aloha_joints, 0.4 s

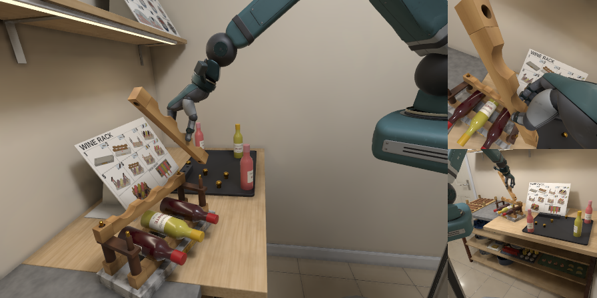R joints -45 35 91 19 28, 498 476 300, -20 21 -96, 92 38 -11, 18, tips 14 30 124, 21 63 125, 4 63 124. Torso joints 772. Base. Camera 3 772 462, 70 -63 -34, -68 -74 -4
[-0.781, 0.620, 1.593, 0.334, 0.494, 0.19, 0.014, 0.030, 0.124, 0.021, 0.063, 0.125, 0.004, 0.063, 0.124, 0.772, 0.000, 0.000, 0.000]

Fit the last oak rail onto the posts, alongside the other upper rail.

[-0.797, 0.668, 1.597, 0.278, 0.518, 0.03, 0.019, 0.061, 0.110, 0.020, 0.042, 0.116, 0.005, 0.052, 0.120, 0.772, 0.000, 0.000, 0.000]
